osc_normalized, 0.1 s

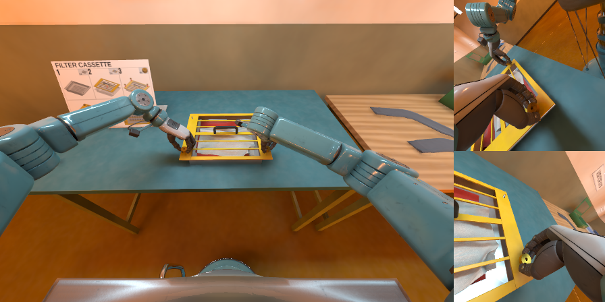R 541 -164 60, 0 0 -100, 66 -75 0, 17, tips 14 29 124, 24 62 125, 7 62 125. L 537 172 58, 0 -1 -100, 8 100 -1, 17, tips 15 -29 124, 24 -61 126, 5 -61 125. Base. Head 0 50. Camera 138 0 520, 64 0 -77, 0 -100 0

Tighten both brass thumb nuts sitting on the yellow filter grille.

[0.001, -0.001, -0.004, 0.000, -0.003, 0.026, 0.63, 0.000, -0.015, 0.001, 0.000, 0.013, 0.000, 0.000, 0.013, 0.001, -0.005, 0.001, 0.000, 0.012, -0.008, 0.021, 0.64, 0.000, 0.014, 0.000, 0.001, -0.007, -0.006, 0.000, -0.014, 0.000, 0.000, 0.000, 0.000, 0.000, 0.000]
